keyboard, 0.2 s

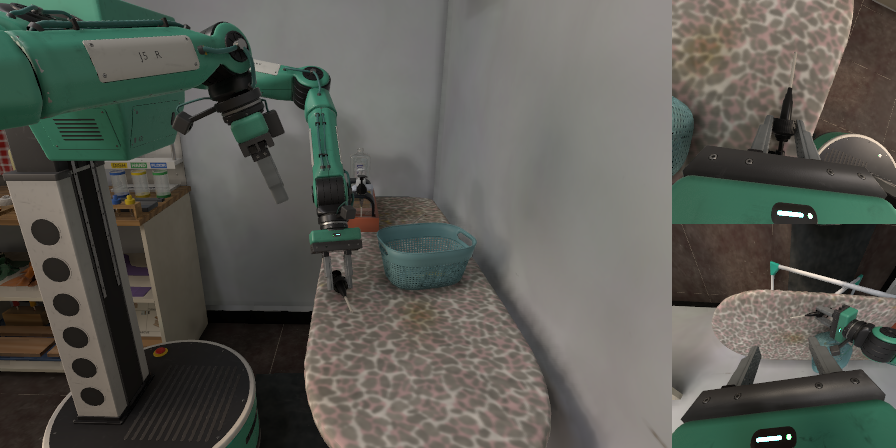R -96 166 615, 33 94 7, -21 0 98, 71. L 4 429 771, 9 86 -49, -98 -1 -20, 31. Base. Camera 1170, 0 35 94, 100 1 0

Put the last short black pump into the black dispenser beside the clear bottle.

L> d1 r38 w5 q5 j2 x9
